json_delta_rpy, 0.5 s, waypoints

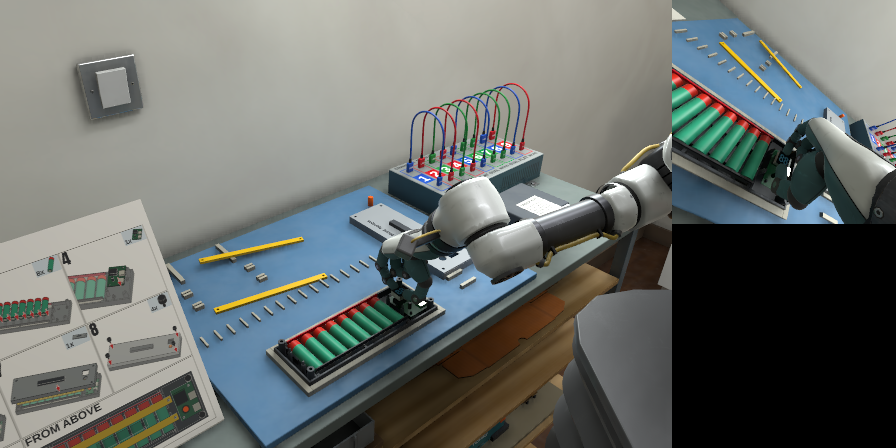R 274 -414 34, 0 0 -100, 64 -77 0, 7, tips 18 31 107, 18 62 108, 6 45 63, -10 43 56, -22 42 51. Base. Camera 356 305 595, 2 -86 -51, -100 -2 -1

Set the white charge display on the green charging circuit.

{"arm": {"position": {"x": -0.4, "y": -0.5, "z": -3.4}, "rotation": {"roll": -0.1, "pitch": 0.0, "yaw": 0.0}, "grip": 0.00, "thumb": {"thumb_x": 0.1, "thumb_y": 4.2, "thumb_z": -2.0}, "index": {"index_x": 1.0, "index_y": -6.0, "index_z": -2.7}, "middle": {"middle_x": 0.0, "middle_y": 0.0, "middle_z": -0.1}, "ring": {"ring_x": 0.2, "ring_y": -0.5, "ring_z": 0.2}, "little": {"little_x": 0.4, "little_y": 0.0, "little_z": 0.0}}, "base": {"forward": 0.0, "left": -0.2, "turn_left": 0.0}}
